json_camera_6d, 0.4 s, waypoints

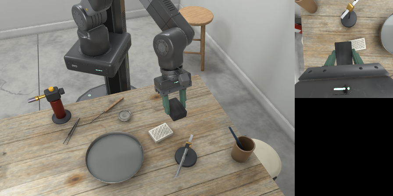R 93 32 825, 13 85 50, -91 31 -29, 49. Camera 709, 0 -69 -72
{"arm": {"position": [0.093, 0.032, 0.825], "rotation": [0.404, 0.416, -0.815, -0.905, 0.311, -0.290], "gripper": 0.049}}

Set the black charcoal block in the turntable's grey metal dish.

{"arm": {"position": [0.007, 0.061, 0.784], "rotation": [0.397, 0.418, -0.817, -0.909, 0.305, -0.285], "gripper": 0.045}}
